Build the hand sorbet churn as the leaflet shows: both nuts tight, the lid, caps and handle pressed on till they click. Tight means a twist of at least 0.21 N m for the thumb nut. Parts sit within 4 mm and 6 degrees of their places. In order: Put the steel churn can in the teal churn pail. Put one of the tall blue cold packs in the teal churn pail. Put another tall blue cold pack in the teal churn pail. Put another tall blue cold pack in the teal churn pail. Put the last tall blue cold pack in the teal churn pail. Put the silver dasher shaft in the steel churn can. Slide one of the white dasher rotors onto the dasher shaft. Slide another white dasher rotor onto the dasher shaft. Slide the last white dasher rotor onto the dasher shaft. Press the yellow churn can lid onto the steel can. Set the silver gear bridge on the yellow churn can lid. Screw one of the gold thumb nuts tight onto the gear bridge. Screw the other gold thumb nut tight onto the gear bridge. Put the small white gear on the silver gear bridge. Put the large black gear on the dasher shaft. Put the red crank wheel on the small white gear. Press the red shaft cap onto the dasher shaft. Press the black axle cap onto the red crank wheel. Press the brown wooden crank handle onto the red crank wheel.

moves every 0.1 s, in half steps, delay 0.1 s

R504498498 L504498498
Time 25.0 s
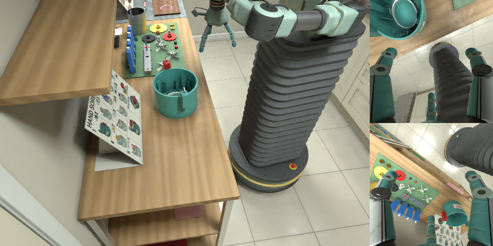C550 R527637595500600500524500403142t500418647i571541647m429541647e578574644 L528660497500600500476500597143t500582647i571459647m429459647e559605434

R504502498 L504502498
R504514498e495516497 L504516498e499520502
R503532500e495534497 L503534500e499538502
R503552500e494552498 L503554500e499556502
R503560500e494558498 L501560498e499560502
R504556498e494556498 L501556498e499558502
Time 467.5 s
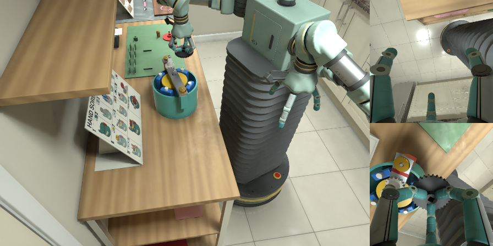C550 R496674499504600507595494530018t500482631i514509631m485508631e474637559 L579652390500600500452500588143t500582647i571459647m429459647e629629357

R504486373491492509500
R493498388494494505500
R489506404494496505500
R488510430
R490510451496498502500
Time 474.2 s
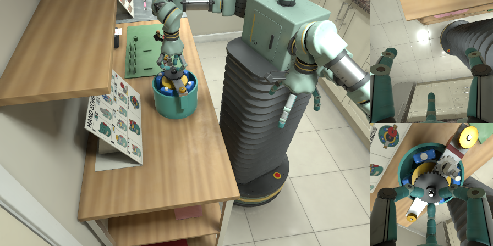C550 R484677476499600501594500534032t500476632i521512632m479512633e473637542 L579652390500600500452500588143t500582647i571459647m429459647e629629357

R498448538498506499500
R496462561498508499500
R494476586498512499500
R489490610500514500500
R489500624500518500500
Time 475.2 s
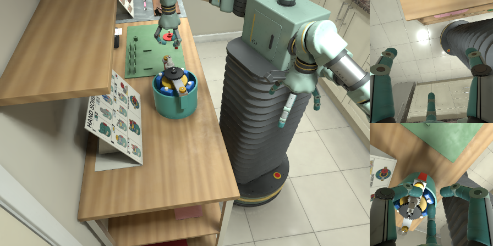C550 R479672518499600500599501514039t500473632i524514632m476514633e483634585 L579652390500600500452500588143t500582647i571459647m429459647e629629357

R491532631500520500500
R491534631500518500500
R491534631502518501500
R493536629500518500500
R493536629500518500500
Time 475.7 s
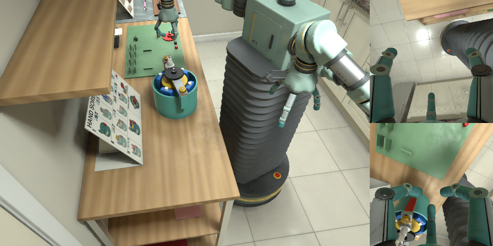C550 R476679543500600499600500502039t500473632i524514632m476514633e498637605 L579652391500600500452500588143t500582647i571459647m429459647e629629357

R493538629500518500500
R491538628502518501500
R492540626502518501500
R492542626502518501500
R492542626502518501500
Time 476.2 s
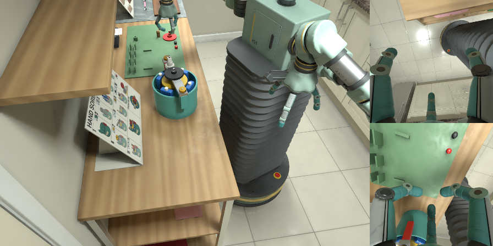C550 R474688571500600499599500488039t500473632i524514632m476514633e519637622 L579652391500600500452500588143t500582647i571459647m429459647e629629357

R492544626502518501500
R493544625500518500500
R493548625500518500500
R493550622500518500500e534500511
R494554620502518501500e528510510
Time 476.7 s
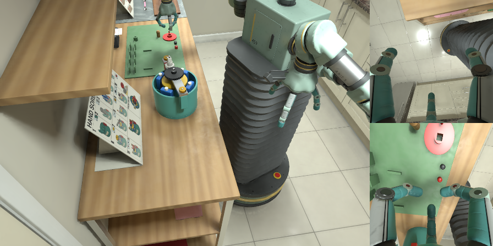C550 R471698599500600499597500475039t500473632i524514632m476514633e534634628 L579652391500600500452500588143t500582647i571459647m429459647e629629357

R493558615502516501500e514510505
R495558601502514501500e506506502
R496556585502512501500e497510500
R497548564502510501500e494510498
R498538545
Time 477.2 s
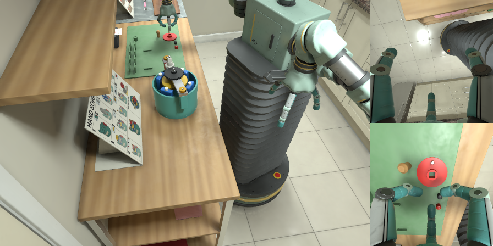C550 R469711621500600499593500464039t500473632i524514632m476514633e537636630 L579652391500600500452500588143t500582647i571459647m429459647e629629357

R500526527502504501500
hold
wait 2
R503496500
hold
R504496498
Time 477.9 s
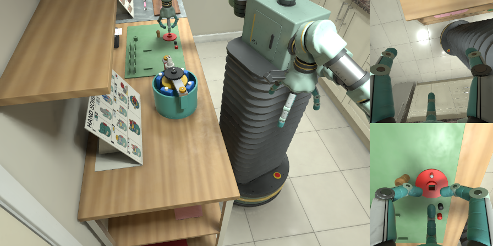C550 R468716626500600500592500462039t500473632i524514632m476514633e536637629 L579652391500600500452500588143t500582647i571459647m429459647e629629357

hold
R503496495
hold
hold
hold
R504512501500502500500
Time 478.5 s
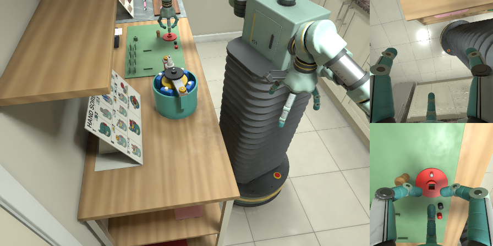C550 R469716626500600500592500462039t500473632i524514632m476514633e536637629 L579652391500600500452500588143t500582647i571459647m429459647e629629357

R504530501
R504548501
R502552501
R503546500
R503534500500500500500
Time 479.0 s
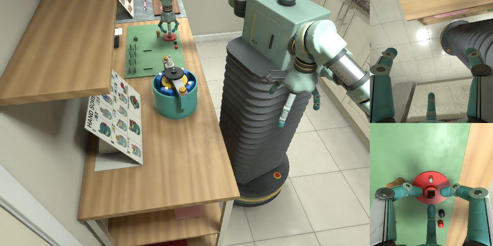C550 R469724626500600500592500461039t500473632i524514632m476514633e534638629 L579652391500600500452500588143t500582647i571459647m429459647e629629357

R504518501
hold
hold
Rt500506500i497498500m504498500
Ri491495500m509495500
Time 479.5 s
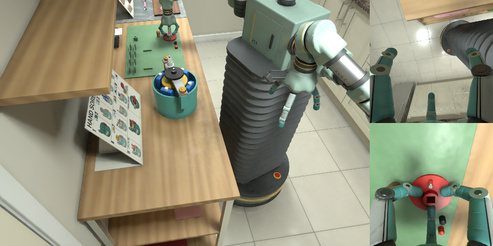C550 R469728626500600500592500461039t500473632i524514632m476514633e533639628 L579652391500600500452500588143t500582647i571459647m429459647e629629357

R501496498t500505500m509495500
Rt500503500i496498500m504497500
Rt500501498i496498497m505497496
Rt500509493i486492489m515491488
Rt500514490i481489484m520488483
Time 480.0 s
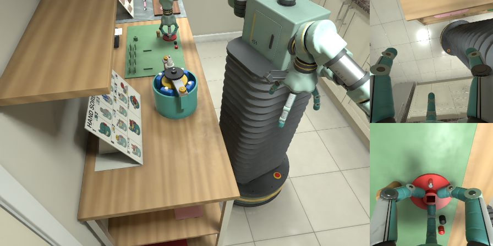C550 R469728626500600500592500461024t500478632i517509631m483510632e533639628 L579652391500600500452500588143t500582647i571459647m429459647e629629357

Rt500513492i482490486m519489485
Ri482490487m519489486
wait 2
R503480500
R502462501
R503440500
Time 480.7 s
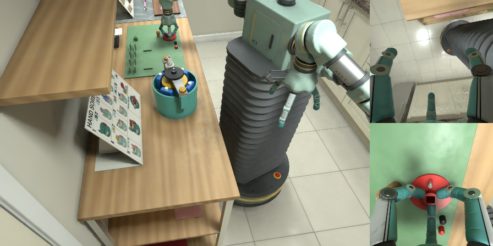C550 R469727626500600500592500461024t500479631i516509631m483510632e533638628 L579652391500600500452500588143t500582647i571459647m429459647e629629357

R503428495
R506422477t500515491i480489484m521487483e520492507
R507424456500498500500t500517489i478487481m523486480
R509424431t500519487i476486478m525485477
R512424410502496501500i476486479
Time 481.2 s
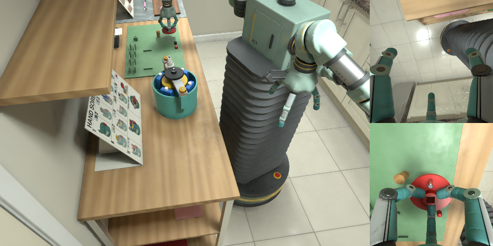C550 R469712621500600500592500461024t500479632i516509631m482510632e538636630 L579652391500600500452500588143t500582647i571459647m429459647e629629357

R513424394502496501500
R514426385500494503500
R515430381500494503500e476502493
R516434379
R515438378502496501500
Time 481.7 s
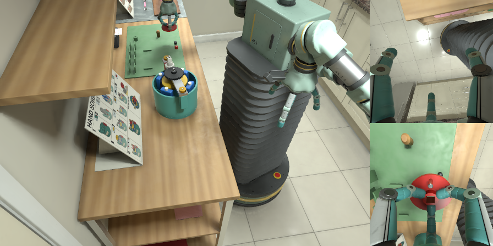C550 R472698601498600501593502464024t500479632i516509631m482510632e537634629 L579652391500600500452500588143t500582647i571459647m429459647e629629357

R515440378502494501500
R516444377t500518488i477486480m525485479
R517444375500494503500
R515446374
R515446374500494503500
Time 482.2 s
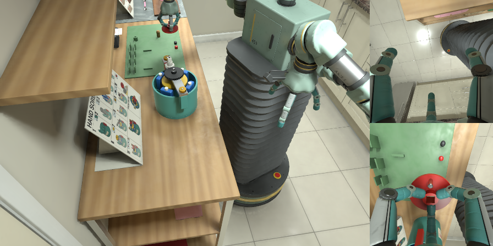C550 R475685574497600503595504468024t500479632i516509632m483510632e524636624 L579652391500600500452500588143t500582647i571459647m429459647e629629357

R515448374500494500500t500517488i478487481m524486479
R515450374500494500500e388502416 Le497500500
R514452373500494500500m523486480
R514454373
R515456371500494500500
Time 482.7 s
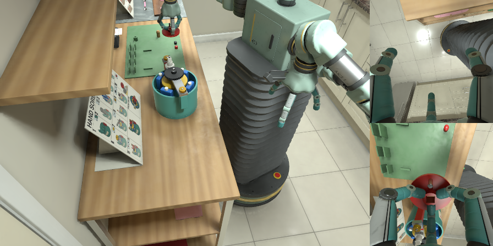C550 R478674544495600503596506472024t500479632i516509632m483510632e497637604 L579652391500600500452500588143t500582647i571459647m429459647e629629357

R516458369500494500500t500516489i479487482e409470380
R516462369500494500500e420464378
R516466369500494500500e432456374
R514474368
R513480367498494499500
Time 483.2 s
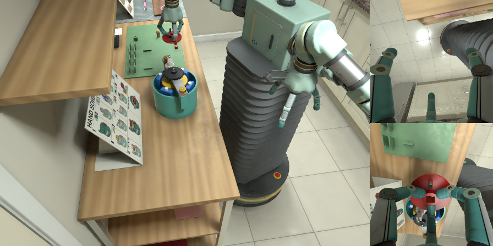C550 R482666515495600503597506476024t500479632i516509632m483510632e480629576 L579652390500600500452500588143t500582647i571459647m429459647e629629357

R510492370497494498500
R511502376495494497500
R510514392495496497500
R507518410495496497500
R504520435495498497500
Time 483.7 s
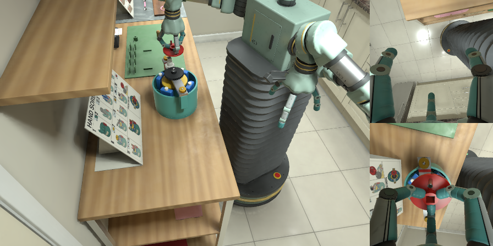C550 R484666488497600502598503480024t500479632i516509632m483510632e473629551 L579653390500600500452500588143t500582647i571459647m429459647e629629357

R505516455
R503510475
hold
R502500501497500500500
hold
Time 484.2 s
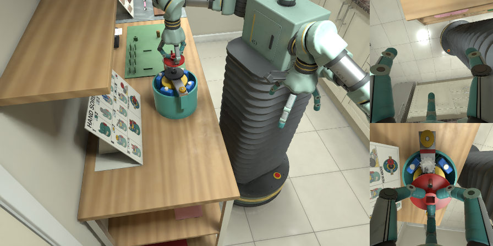C550 R485669479498600500598502480024t500479632i516509632m483510632e473632545 L579652390500600500452500588143t500582647i571459647m429459647e629629357

hold
R492496519500498500500
R485498536
R477498550500496500500
R477500554498496499500
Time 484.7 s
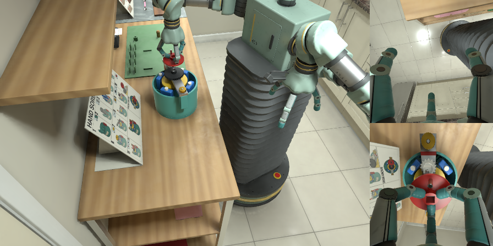C550 R483669483498600500598502481024t500479632i516509632m483510632e473632550 L579653390500600500452500588143t500582647i571459647m429459647e629629357

R477498550498496499500
R483500542500496500500
R490504525
R498508510
R500510503
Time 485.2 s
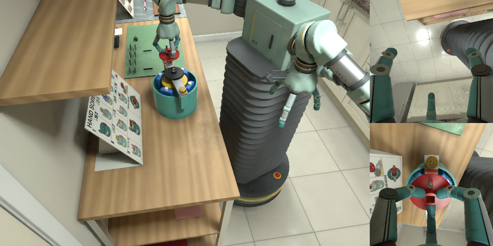C550 R479670491499600499599501484024t500479632i516509632m483510632e474632558 L579652390500600500452500588143t500582647i571459647m429459647e629629357

R502512501
R500510503
R502510504
R502508504
R503508502
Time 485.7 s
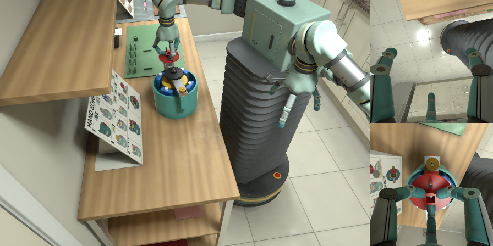C550 R479673491499600499599501484024t500479632i516509632m483510632e474634559 L579652390500600500452500588143t500582647i571459647m429459647e629629357

hold
hold
Rt500517488i478487481m523485480
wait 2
R502500501
R502496501
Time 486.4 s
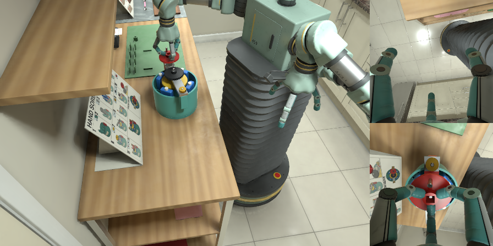C550 R479673491498600499599501484024t500478632i516509631m483510632e474634559 L579652390500600500452500588143t500582647i571459647m429459647e629629357

R502498501
R502500501
R503502502
R502504504
hold
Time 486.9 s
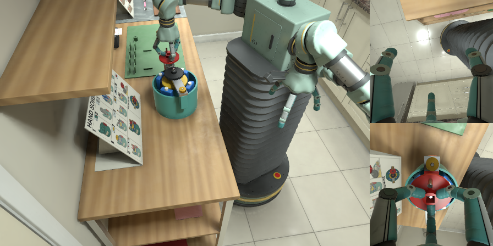C550 R479673491499600499599501484024t500478632i516509631m483509632e474634558 L579652390500600500452500588143t500582647i571459647m429459647e629629357

hold
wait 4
R501498506
hold
hold
R501508506
